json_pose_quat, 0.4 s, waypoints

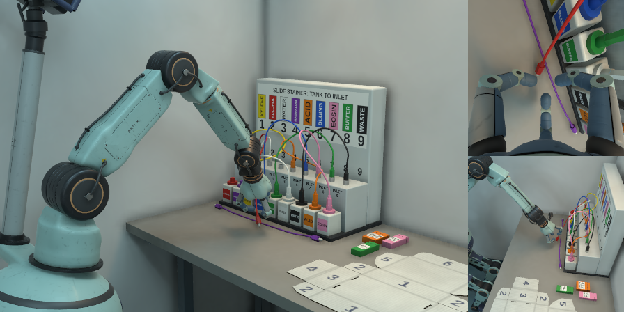R 605 71 62, 46 28 -84, 67 -74 12, 32, tips 0 -24 132, 21 12 133, -21 12 132. Base. Camera -595 -1218 610, 63 75 -21, 76 -65 0
{"arm": {"position": [0.605, 0.071, 0.062], "rotation": [0.044, -0.889, -0.361, -0.278], "gripper": 0.032, "thumb": [0.000, -0.024, 0.132], "index": [0.021, 0.012, 0.133], "middle": [-0.021, 0.012, 0.132]}, "base": [0.000, 0.000, 0.000]}

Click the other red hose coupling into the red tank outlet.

{"arm": {"position": [0.618, 0.096, 0.038], "rotation": [0.174, -0.801, -0.496, -0.287], "index": [0.021, 0.012, 0.132]}}
